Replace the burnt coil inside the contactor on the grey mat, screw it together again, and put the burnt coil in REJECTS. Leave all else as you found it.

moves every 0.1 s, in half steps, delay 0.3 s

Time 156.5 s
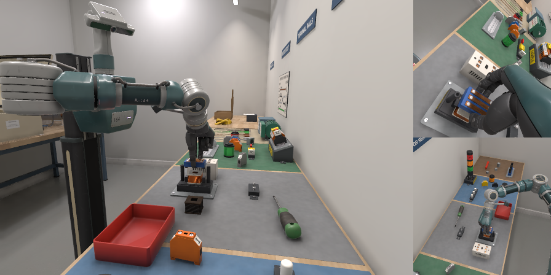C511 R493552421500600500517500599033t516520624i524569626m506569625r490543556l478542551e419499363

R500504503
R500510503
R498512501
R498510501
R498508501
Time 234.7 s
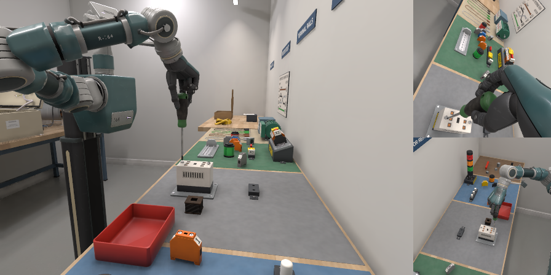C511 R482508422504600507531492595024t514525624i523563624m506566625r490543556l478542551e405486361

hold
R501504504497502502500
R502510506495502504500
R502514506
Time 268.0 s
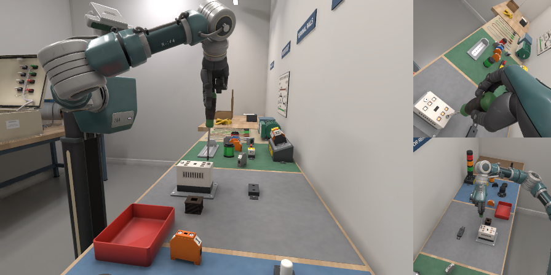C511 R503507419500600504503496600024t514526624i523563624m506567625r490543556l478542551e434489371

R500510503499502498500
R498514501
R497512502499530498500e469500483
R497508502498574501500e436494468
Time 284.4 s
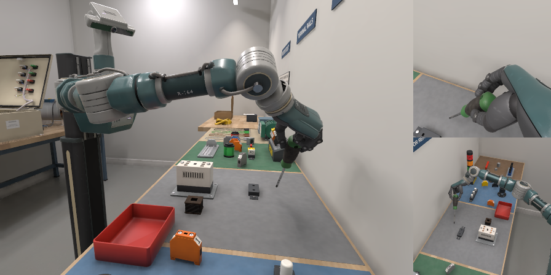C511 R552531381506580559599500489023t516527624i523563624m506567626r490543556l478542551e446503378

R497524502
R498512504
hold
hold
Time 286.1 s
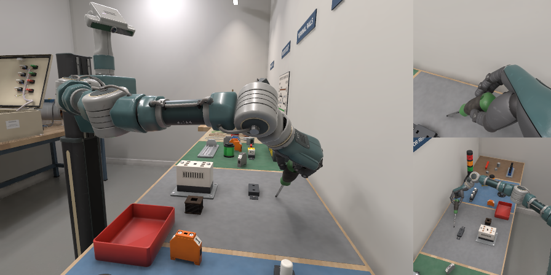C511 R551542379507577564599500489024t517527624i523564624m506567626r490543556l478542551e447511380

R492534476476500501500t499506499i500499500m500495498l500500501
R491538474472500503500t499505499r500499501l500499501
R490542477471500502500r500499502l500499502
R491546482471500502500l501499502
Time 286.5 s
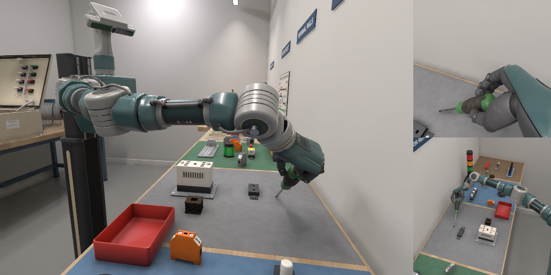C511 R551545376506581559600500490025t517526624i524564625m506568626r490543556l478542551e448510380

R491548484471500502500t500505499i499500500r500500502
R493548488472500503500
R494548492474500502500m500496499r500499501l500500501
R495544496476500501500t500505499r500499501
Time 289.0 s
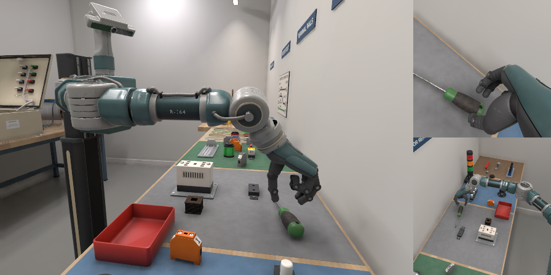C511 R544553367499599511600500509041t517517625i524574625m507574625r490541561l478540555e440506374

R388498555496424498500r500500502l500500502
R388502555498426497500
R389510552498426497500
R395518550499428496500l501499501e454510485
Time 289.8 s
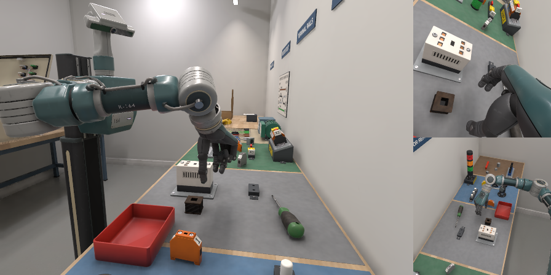C511 R504548385498600501548501588063t515507624i524586625m507586625r490540566l478540559e415508362

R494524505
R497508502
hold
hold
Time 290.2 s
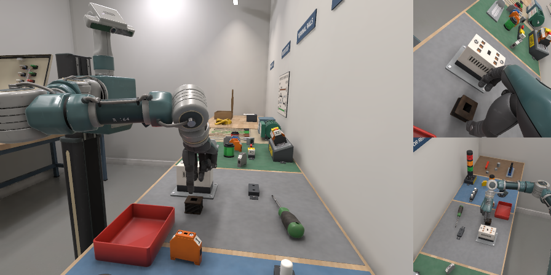C511 R494557390500600500518500598063t515507624i524586625m507586625r490540566l479539560e412511361

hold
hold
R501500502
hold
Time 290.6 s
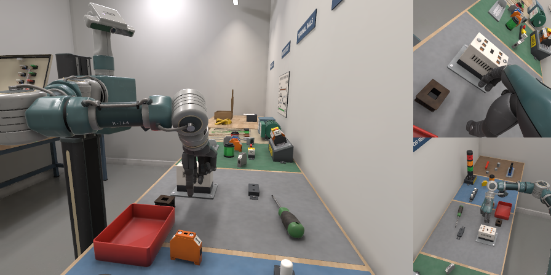C511 R493558390500600500517500598063t515507624i524586625m507586625r490540566l479539560e412511361

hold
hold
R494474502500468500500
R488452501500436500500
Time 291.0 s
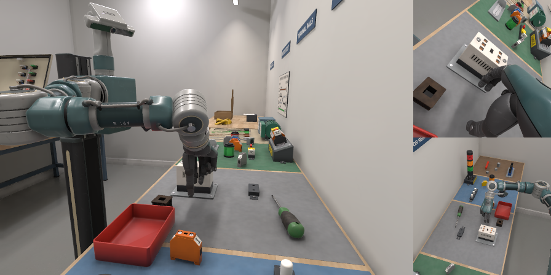C511 R494559390500600500518500598063t515507624i524586625m507586625r490540566l479539560e412511361

R477444503500418500500e552480516
R462454503500416500500e537482512
R447468503500416500500e520488507
R438484502500416500500e508482501
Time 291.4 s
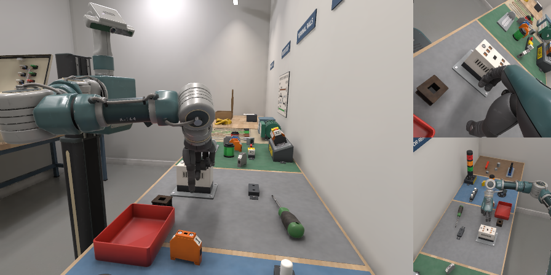C511 R493554390500600500497500600063t515507624i524586625m507586625r490540566l479539560e417510363

R438500502500416503500e502468499
R441514502500416503500
R452530504501418502500
R462544503501424502500
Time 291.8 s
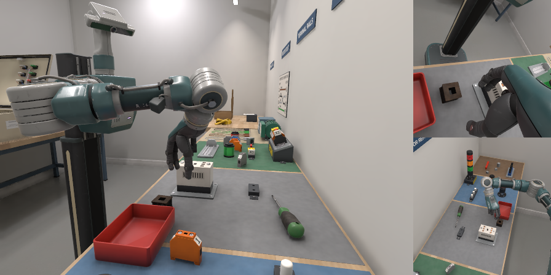C511 R483548390501600500441501581063t515507624i524586625m507586625r490540566l479539560e421507364

R478542501500448500500
R490536503498474501500
R496522501
R498508501500498500500
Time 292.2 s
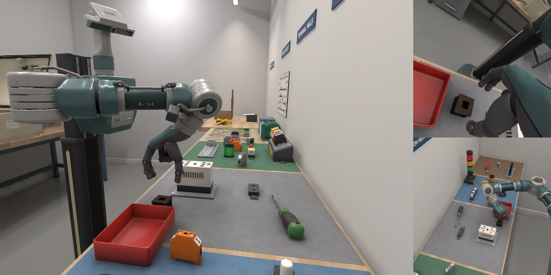C511 R473553390500600500407500536063t515507624i524586625m507586625r490540566l479539560e421502364

hold
hold
R498516504e504492499
R498534504e506490501
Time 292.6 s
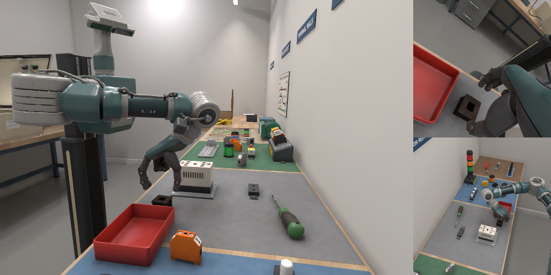C511 R472559390500600500403500524063t515507624i524586625m507586625r490540566l479539560e422504364

R498540504e506498501
R498536504
R498530504
R498524504500502500500
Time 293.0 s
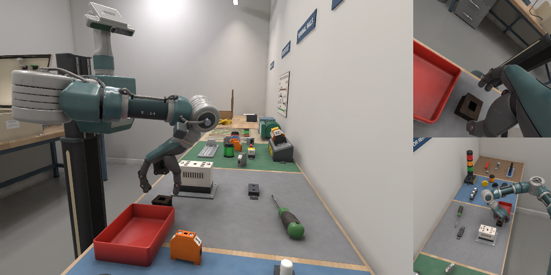C511 R472562390500600500403500525063t515507624i524586625m507586625r490540566l479539560e422502364

R500514503
hold
hold
hold
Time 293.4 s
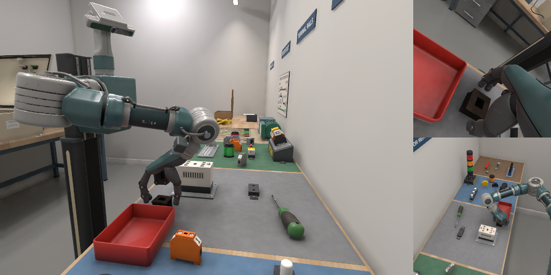C511 R472569390500600500403500525063t515507624i524586625m507586625r490540566l479539560e423504365

Rt500506500i500494500m500495500
hold
hold
Rt500505500i500495500m500495500
Ri500495500
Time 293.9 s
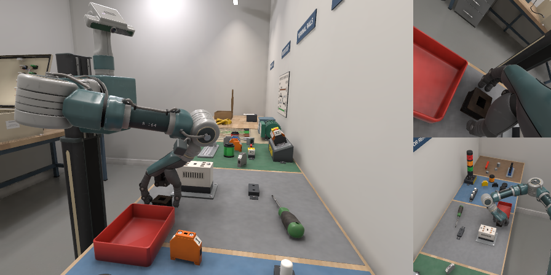C511 R472570390500600500403500525058t515510624i524583625m507584625r490540566l479539560e423505365

Rt500504500i500495500m500496500
Rt500504500i500495500m500496500
Rt500504500i500495500m500496500
Rt500504500i500495500m500496500
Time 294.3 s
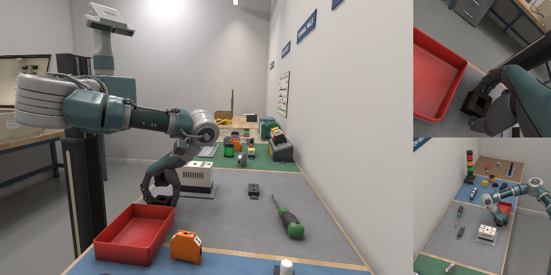C511 R472569390500600500403500525047t515515624i524577625m507579625r490540566l479539560e423505365

Rt500499500i500501500m500496500
Ri500501500m500496500
Rm500496500
Rt500504500i499498500m500499500
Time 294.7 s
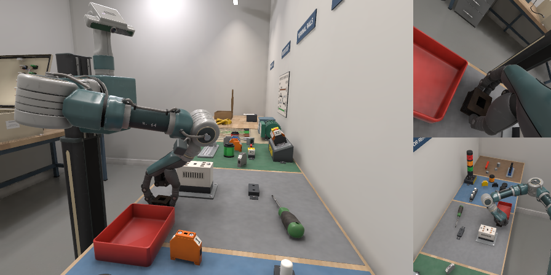C511 R472569390500600500403500525040t515518624i524572625m507574625r490540566l479539560e423505365

Rt500510499i499495499m500498499r500501498l500501498
Rt501515498i499493499m500496499r500500497l501500497
Rm500495498
R497478502t501513498i500493499m499493498r500500497l501500497
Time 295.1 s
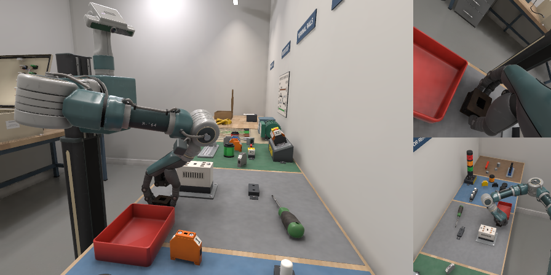C511 R472569390500600500403500525040t515517624i524573625m507572625r490540566l479539560e423505365

R497442502r500500497
R499410498500510500500l500500498
R497400492500528500500r500500497l500500498e483426498
R494412472498542501500e471430495
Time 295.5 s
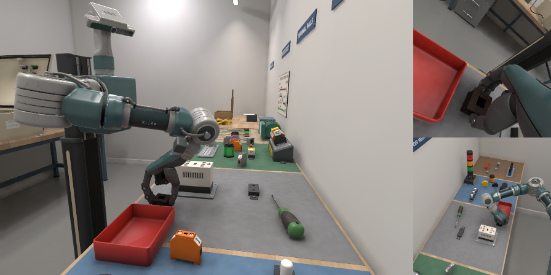C511 R472567390500600500403500525037t515519624i524572625m506572625r490540562l479539556e423504364

R490430444498548501500i499493499r500501497l500501498e460464490
R485460421500548500500e455496487
R483482408500548500500e460504487
R482506411500546500500r499501499l500501498e464512489
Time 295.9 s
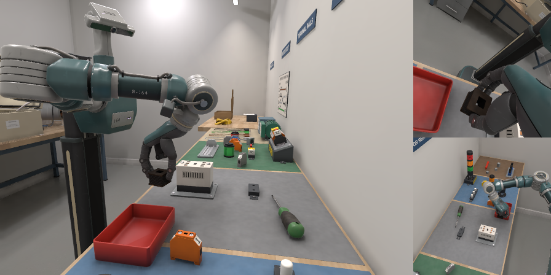C511 R471548386500600500411500545037t515519624i524571625m506572625r490540559l479539554e419493364

R484530417500546500500e471518492
R487552437497544500500
R492566463497542500500m500494499r500501499l500501499
R496568485498532501500
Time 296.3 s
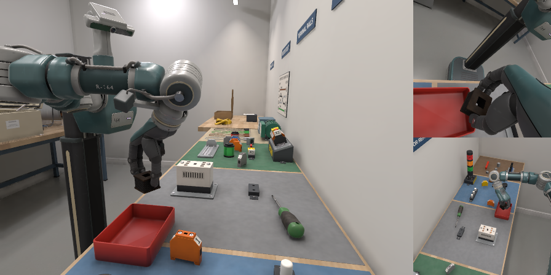C511 R468546367500600501431499572037t515519624i524571626m506572625r490541557l479541552e410493361

R498560497
R500546503499504498500r500502499
R498534504
R498526504
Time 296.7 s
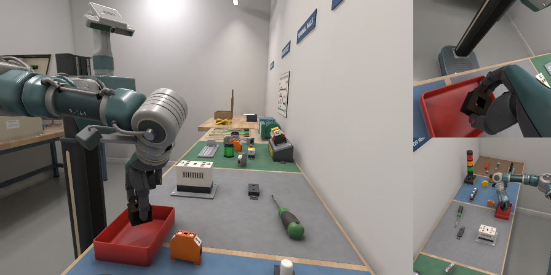C511 R467560360499600500452499588037t515519624i524571626m506572625r490542556l478542551e406498360

R498520504
R500512503
hold
hold
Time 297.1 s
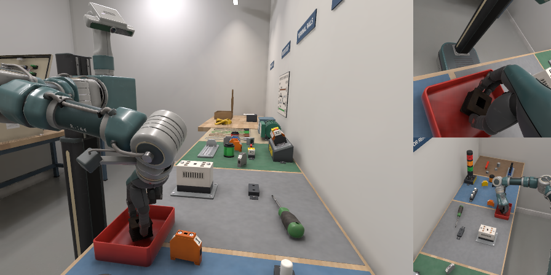C511 R467567360500600500453500588037t515519624i524571626m506572625r490543556l478542551e407501360

hold
Rt500507499i500497499m500497499
Rt500499500i500499500m500499500
R500496503i500501500m500501500
R500488503t500499500i500502500m500502500e504490502
R500458503t500499500i500503500m500503500
R497422502t500498500i500503500m500503500
R490400503t500492500i500509500m500509500r500498504l500499503
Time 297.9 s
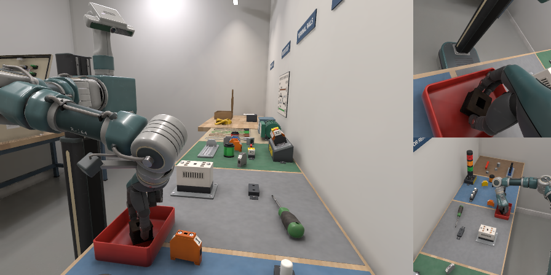C511 R467568360500600500453500588040t515517625i524572626m506572625r490543556l478542551e407502360

R484396505t500489500i500513500m500512500
R475400507t500492500r500498507l501498506e476474498
R466402508i500506500r500500504l500499503e473474498
R462412509i500501500r500500504e466464501
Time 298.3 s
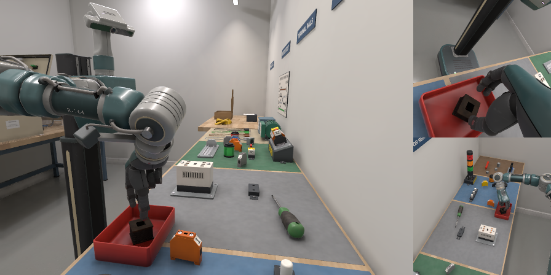C511 R467555360500600500452500588047t515515625i524576626m506577626r490543556l478542551e405497360

R459422509r500500502l500500502e466446505
R463432508r500500502e470436510
R469440509r500500502e474440512
R475450507l501500502e481450512
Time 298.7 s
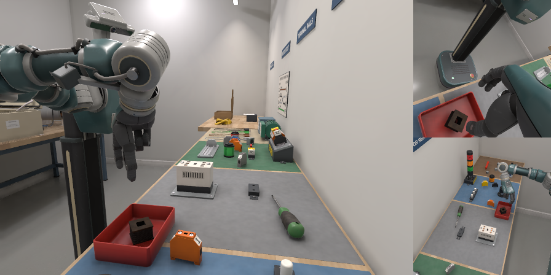C511 R460535361500600500453500588065t515507625i524587626m506586625r490541563l478540556e398492359

R479462506r500499501e486460511
R485476504r500499501e490476507
Rl500499501
hold
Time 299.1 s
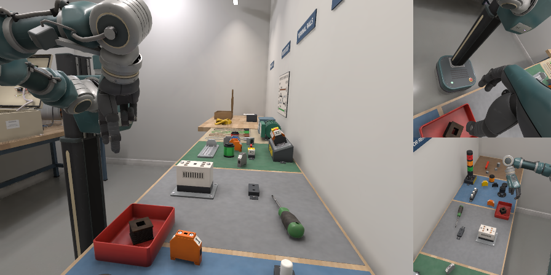C511 R454523362500600500452500588065t515506625i524587626m506586625r490541565l478540558e392480362

hold
hold
hold
hold
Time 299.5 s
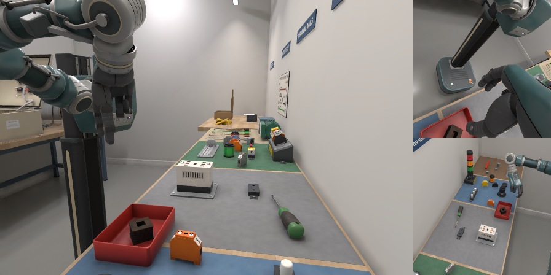C511 R452520362500600500453500588065t515506625i524587626m506586625r490540566l479539560e391476363

hold
hold
hold
hold
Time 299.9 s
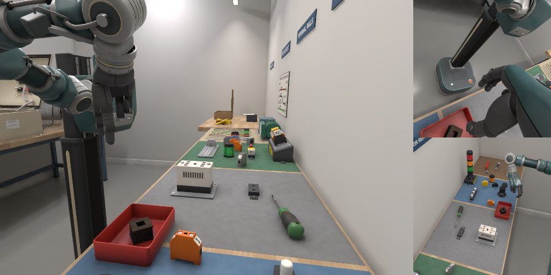C511 R452520362500600500452500588065t515506625i524587626m506586625r490540566l478539560e391476363

hold
hold
hold
hold
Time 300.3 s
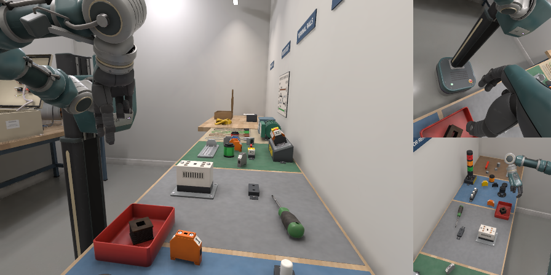C511 R452520362500600500452500588065t515506625i524587626m506586625r490540566l478539560e391476363

done
